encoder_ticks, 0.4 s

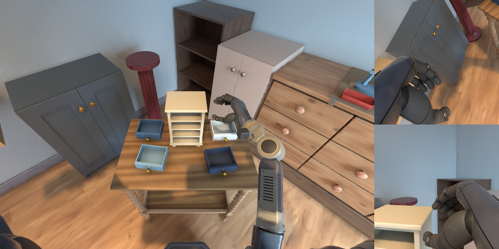R joints -18 10 27 105 54 -43 -14, 569 -110 1037, 55 67 -50, 77 -17 61, 41, tips 15 18 124, 21 75 125, 4 75 125, -12 76 122, -28 78 109. L joints 51 101 90 68 -66 -111 -112, 231 663 1088, 0 0 -100, -100 0 0, 41, tips 15 -19 124, 21 -75 126, 4 -75 125, -12 -76 122, -28 -78 109. Torso joints 601. Base. Head 0 48. Camera 111 2 1460, 67 0 -74, 0 -100 0
1846,2162,2351,3244,2661,1554,1891,41,15,18,124,21,75,125,4,75,125,-12,76,122,-28,78,109,2629,3198,3073,2824,1293,788,773,41,15,-19,124,21,-75,126,4,-75,125,-12,-76,122,-28,-78,109,601,0,0,2048,2048,2594

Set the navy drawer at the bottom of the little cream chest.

1948,2137,2393,3228,2768,1270,1832,42,15,18,124,21,75,125,4,75,125,-12,76,122,-28,78,109,2628,3197,3072,2824,1294,789,773,41,15,-19,124,21,-75,126,4,-76,125,-12,-76,122,-28,-78,109,601,0,0,2048,2049,2594
